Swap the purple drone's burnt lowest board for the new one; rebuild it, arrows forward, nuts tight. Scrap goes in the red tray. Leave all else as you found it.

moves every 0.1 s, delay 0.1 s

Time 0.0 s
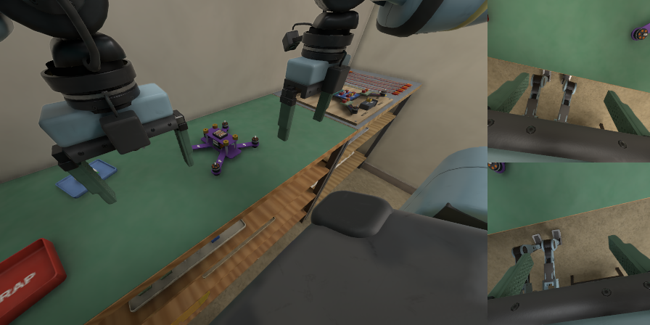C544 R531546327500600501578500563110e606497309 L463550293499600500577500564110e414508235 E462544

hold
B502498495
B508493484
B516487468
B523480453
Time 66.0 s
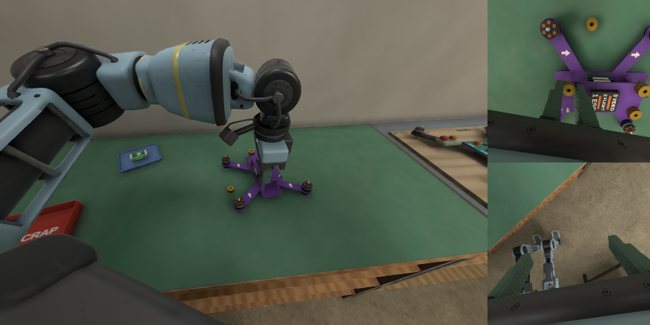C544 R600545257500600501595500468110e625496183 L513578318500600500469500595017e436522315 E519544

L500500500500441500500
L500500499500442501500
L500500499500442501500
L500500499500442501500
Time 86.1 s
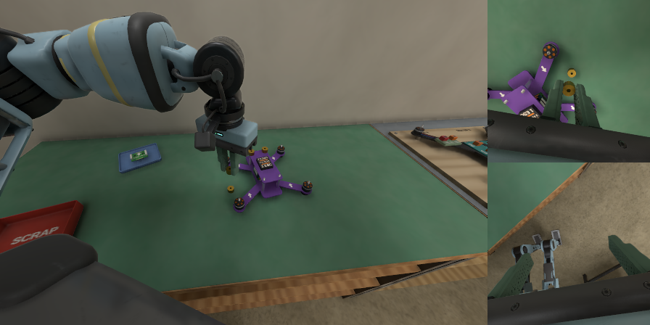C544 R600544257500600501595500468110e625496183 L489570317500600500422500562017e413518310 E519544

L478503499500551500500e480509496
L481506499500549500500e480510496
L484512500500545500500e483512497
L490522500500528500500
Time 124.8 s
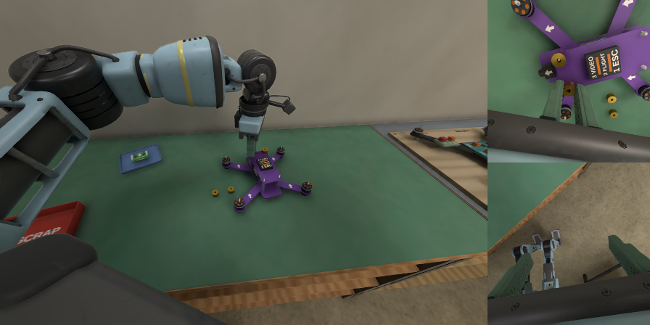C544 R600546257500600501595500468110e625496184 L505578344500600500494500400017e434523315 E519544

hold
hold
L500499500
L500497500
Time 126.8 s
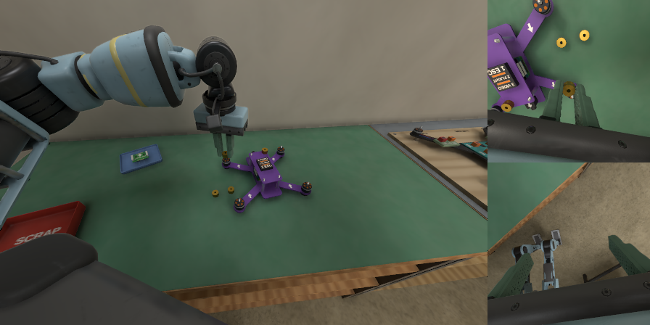C544 R600546257500600501595500468110e625496184 L484572332500600500413500549017e412526312 E519544

L481503490500552500500e482506495
L483505491500552500500e482508495
L486510492500548500500e486509496
L491521495500531500500
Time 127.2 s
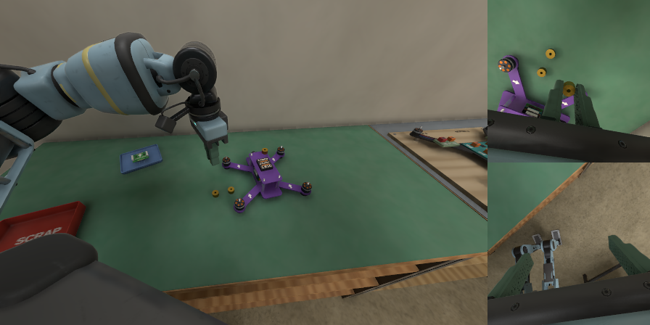C544 R600546257500600501595500468110e625496184 L478575328500600500461500592017e404529310 E519544

L497530498499512500500
L500535500
L500534500500500500500
L500526500
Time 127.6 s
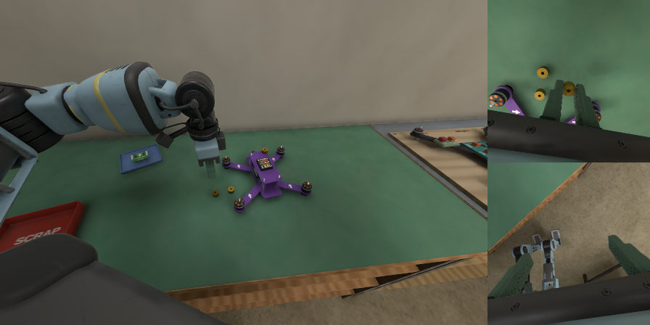C544 R600546257500600501595500468110e625496184 L477588328500600499472501596017e402536310 E519544

L500516500
L500508500
hold
hold
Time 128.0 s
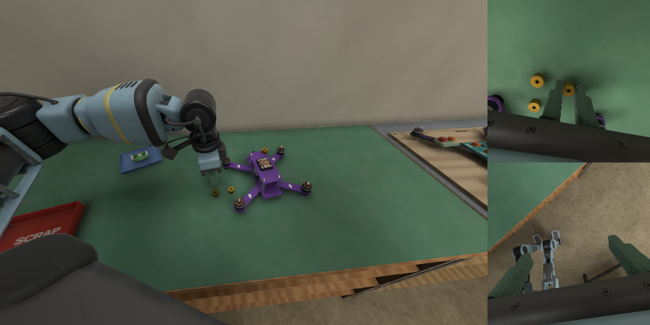C544 R600546257500600501595500468110e625496184 L477593328500600500472500596017e402538310 E519544

hold
L500500500
L500502500
L500504500
L500504500
L500504500
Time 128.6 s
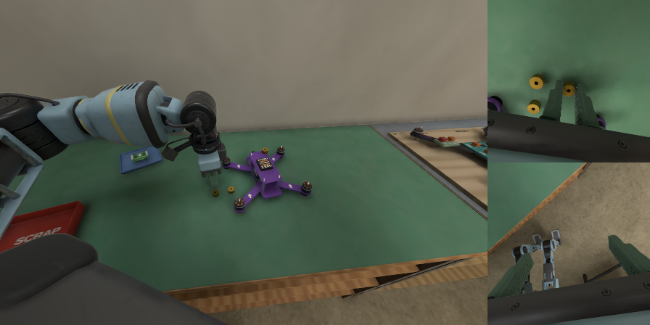C544 R600546257500600501595500468110e625496184 L477594328500600500472500596017e402539310 E519544

L500504500
L500500500
hold
hold
hold
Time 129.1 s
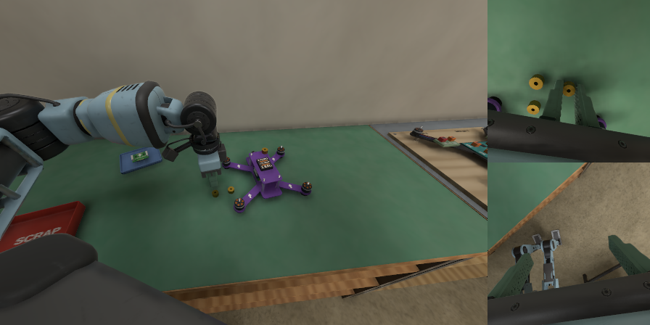C544 R600546257500600501595500468110e625496184 L477594328500600500472500596017e402539310 E519544

hold
hold
L500500500500500500511
hold
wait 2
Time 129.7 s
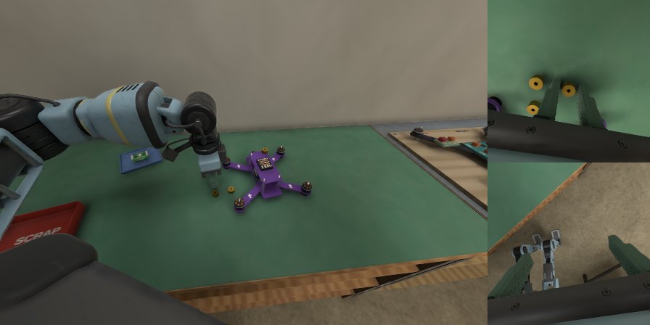C544 R600546257500600501595500468110e625496184 L477594328500600500472500596028e402539310 E519544

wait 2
L500488500
L500475500
L500464500
L501460501500503500500
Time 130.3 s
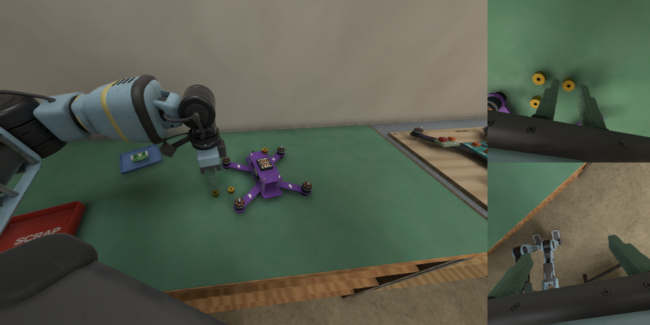C544 R600546257500600501595500468110e625496184 L477587328500600500472500596028e402535310 E519544

L506465503500514500500
L511475505500527500500
L518487508500538500500e519492506
L523494511500546500500
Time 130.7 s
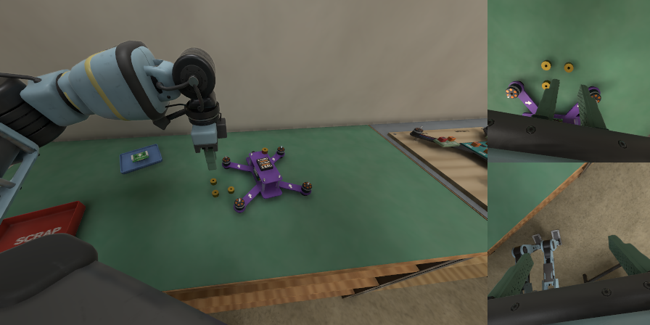C544 R600546257500600501595500468110e625496184 L480574329500600500499500600028e408530311 E519544

L525498512500549500500
L525500512500549499500
L525500512500549499500
L525500512501549500500
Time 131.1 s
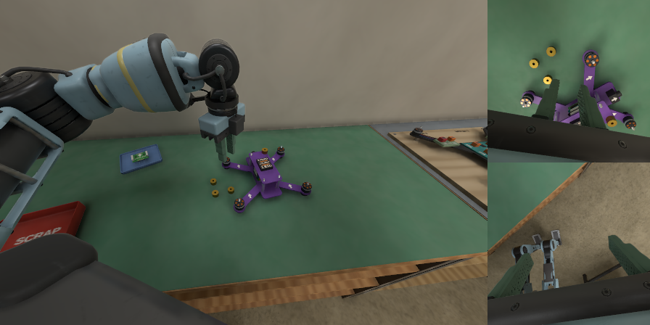C544 R600546257500600501595500468110e625496184 L491573335500600499565501576028e419532315 E519544

L526500512501550500500e526499504
L526501511500550499500e527498503
L525500511500549499500
L525501512501549499500
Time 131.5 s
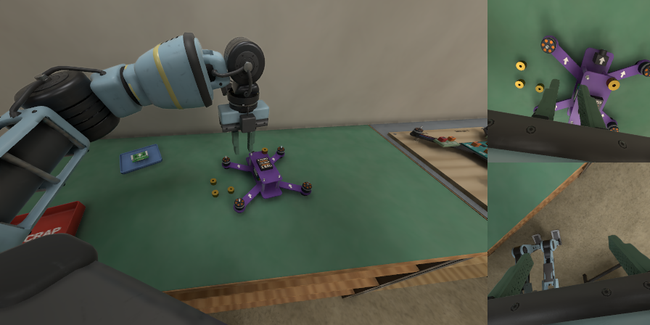C544 R600546257500600501595500468110e625496184 L502573340500600499599500512028e431531317 E519544

L525501512501550499500
L524502512500549500500
L521503510500543500500
L517504508501535499500
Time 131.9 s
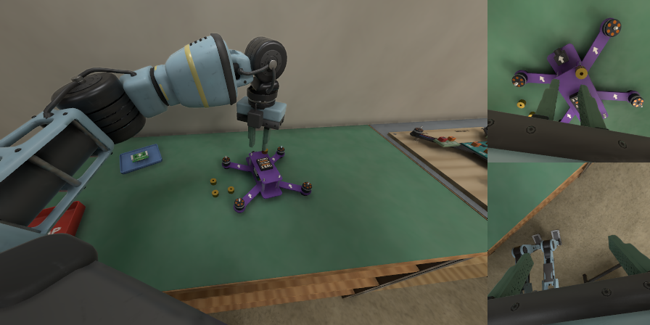C544 R600546257500600501595500468110e625496184 L512573345500600499582500443028e444532317 E519544

L510503504501521499500
L503501501
hold
hold
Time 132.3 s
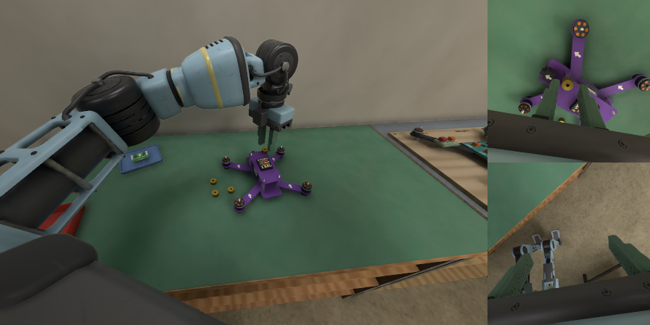C544 R600546257500600501595500468110e625496184 L516574347500600500565500424028e446533316 E519544

L500506500
L499512500
L499513501
L499509501
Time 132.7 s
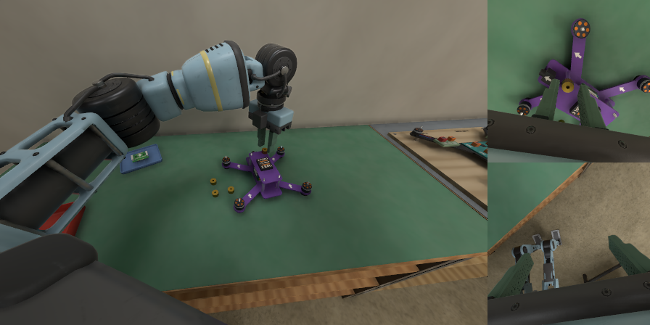C544 R600546257500600501595500468110e625496184 L515578347500600500565500424028e446535317 E519544

hold
hold
L500500500
hold
L500500500500500500481
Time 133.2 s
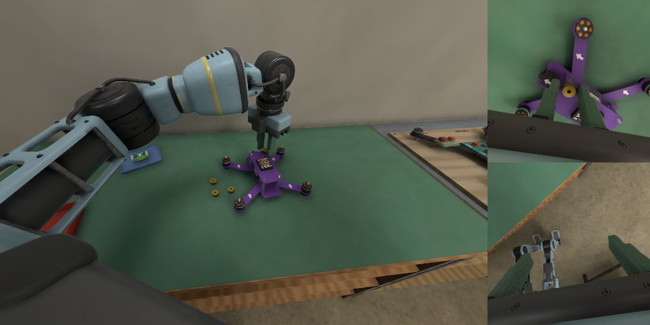C544 R600546257500600501595500468110e625496184 L515579347500600500565500424028e445535317 E519544

hold
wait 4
L500502500
L500503500500499500500
L500503500500492500500
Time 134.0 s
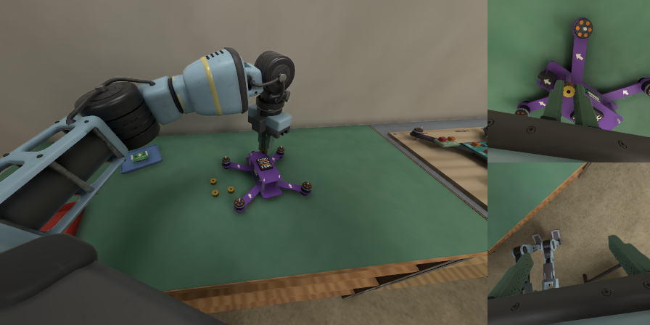C544 R600546257500600501595500468110e625496184 L515579347500600500566500424016e445536317 E519544

L500503500500486501500
L500503500500489501500
hold
hold
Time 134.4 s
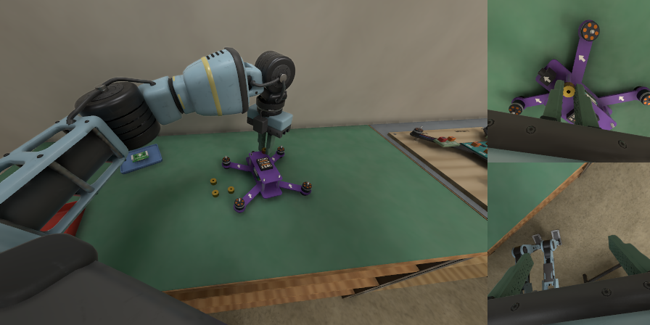C544 R600546257500600501595500468110e625496184 L515579347500600500575500434016e446536317 E519544

L500503500500476500500
L500503500499453500500
L500503500499444501500e499497499
L500503500499443501500
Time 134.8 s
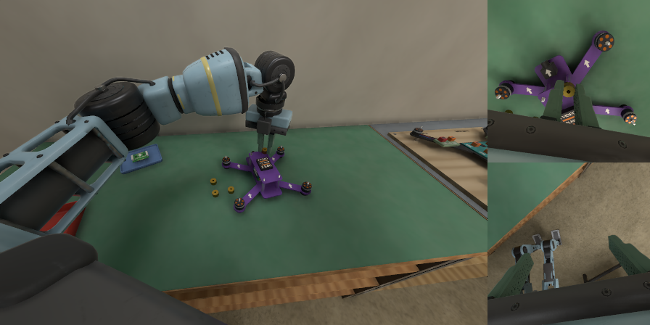C544 R600546257500600501595500468110e625496184 L515579347500600500598500483016e445535317 E519544

L500503500499443501500
L501503500499443501500
L501503500500443501500
L501503500500443500500
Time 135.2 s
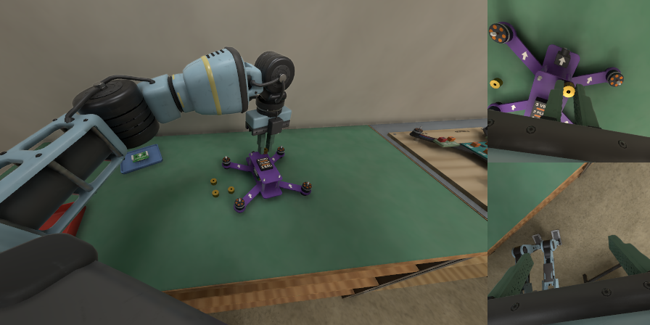C544 R600546257500600501595500468110e625496184 L515579347500600500579500562016e446534317 E519544

L501502500500443500500
L502502500499443500500
L502502500499443500500
L502502500500444500500
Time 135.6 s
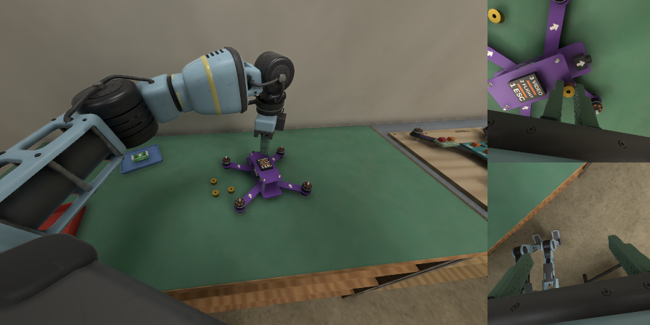C544 R600546257500600501595500468110e625496184 L515579347500600500506500600016e445534317 E519544

L501502500500443501500
L501502501499443501500e500497499
L501502501499443500500
L501502501500443500500
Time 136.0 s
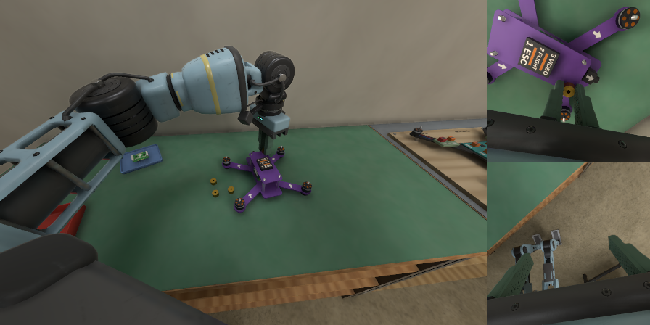C544 R600546257500600501595500468110e625496184 L515579347500600500430500572016e445533317 E519544

L501501501500443500500
L501501501500442501500
L501501501499442501500
L501501501499443501500
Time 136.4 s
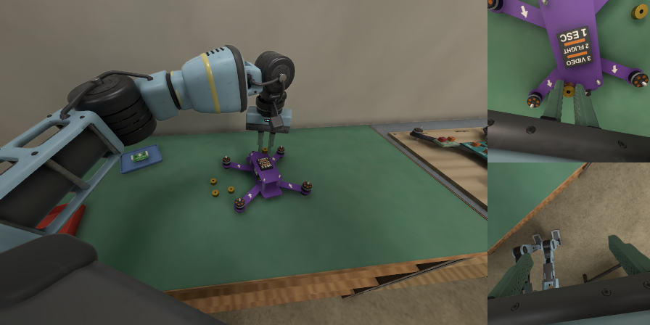C544 R600546257500600501595500468110e625496184 L515579347500600500400500495016e445533317 E519544

L500501501500443501500e499496499
L500501501500443501500
L500501501500443501500
L500501501500443501500
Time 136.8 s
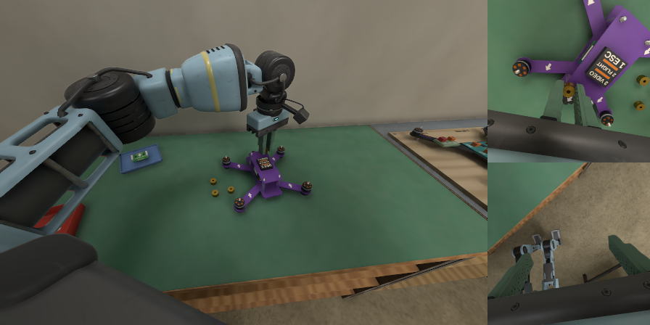C544 R600546257500600501595500468110e625496184 L515579347501600500437501422016e445531316 E519544

L499501501500444501500
L499500501499448501500
L499500500499467501500
hold
